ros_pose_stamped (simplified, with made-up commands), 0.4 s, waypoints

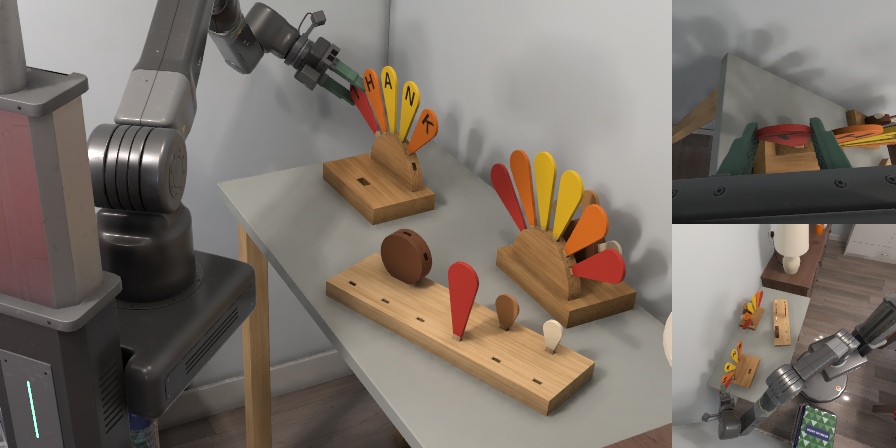R 746 -51 141, 15 -84 -52, -43 -53 73, 51. Base. Camera -984 -744 934, 79 34 -51, 40 -92 1
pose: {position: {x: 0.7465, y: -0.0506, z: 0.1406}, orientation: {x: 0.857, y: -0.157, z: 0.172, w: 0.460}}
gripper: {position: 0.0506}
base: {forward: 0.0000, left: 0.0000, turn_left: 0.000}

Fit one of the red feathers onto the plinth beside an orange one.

pose: {position: {x: 0.7388, y: -0.0597, z: 0.1329}, orientation: {x: 0.859, y: -0.157, z: 0.168, w: 0.457}}
gripper: {position: 0.0406}
